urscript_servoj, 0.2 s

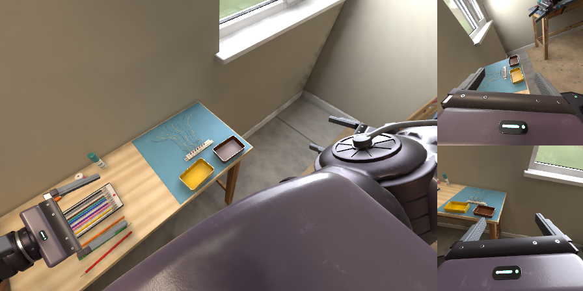R joints 47 127 -136 112 64 35 -112, 208 -513 227, 94 15 -31, 23 -95 21, 110. L joints 17 88 -43 135 -15 27 -150, 355 88 279, 15 -94 -30, -91 -1 -42, 110. Torso joints 790. Base. Camera 113 -35 689, 45 -33 -83, -58 -81 1
servoj([0.8123, 2.2233, -2.3789, 1.9494, 1.1152, 0.6110, -1.9504]) # right
rq_move(0) # right
servoj([0.2893, 1.5329, -0.7473, 2.3507, -0.2611, 0.4746, -2.6227]) # left
rq_move(0) # left
set_torso([0.790])
set_base([0.000, 0.000, 0.0000])

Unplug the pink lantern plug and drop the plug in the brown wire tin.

servoj([0.7927, 2.2280, -2.3626, 1.9750, 1.1054, 0.5982, -1.9686]) # right
servoj([0.2868, 1.5361, -0.7491, 2.3319, -0.2574, 0.4967, -2.6251]) # left
set_base([-0.006, -0.050, 0.0002])
